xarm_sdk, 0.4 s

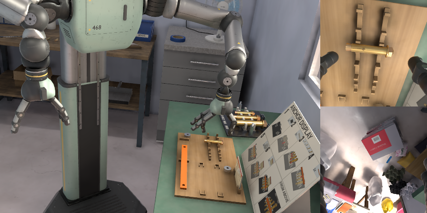R 382 -359 248, 0 0 -100, 0 100 0, 126, tips 0 -75 145, 23 74 147, 0 74 147, -23 74 147. L 457 334 78, -1 -1 -100, 59 80 -1, 92, tips 0 55 145, 23 -102 129, 0 -54 146, -23 -102 129. Camera 1330 -633 788, -72 54 -44, 57 82 8
right.set_servo_cartesian([381.6, -359.3, 247.9, 180.0, -0.1, 180.0])
right.set_gripper_position(850)
right.move_thumb(0.0, -75.3, 145.1)
right.move_index(23.0, 73.6, 146.7)
right.move_middle(0.0, 73.6, 146.7)
right.move_ring(-23.0, 73.6, 146.7)
left.set_servo_cartesian([456.7, 334.2, 77.6, -179.4, -0.1, 143.6])
left.set_gripper_position(618)
left.move_thumb(0.0, 55.5, 144.7)
left.move_index(23.0, -102.4, 129.0)
left.move_middle(0.0, -53.9, 146.3)
left.move_ring(-23.0, -102.2, 129.5)

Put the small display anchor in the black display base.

right.set_servo_cartesian([381.1, -358.8, 248.3, 180.0, -0.1, 180.0])
left.set_servo_cartesian([459.8, 326.8, 63.2, -179.8, 0.0, 141.1])
left.set_gripper_position(622)
left.move_thumb(0.0, 55.9, 144.6)
left.move_index(23.0, -102.2, 129.4)
left.move_middle(0.0, -54.2, 146.3)
left.move_ring(-23.0, -102.6, 128.9)
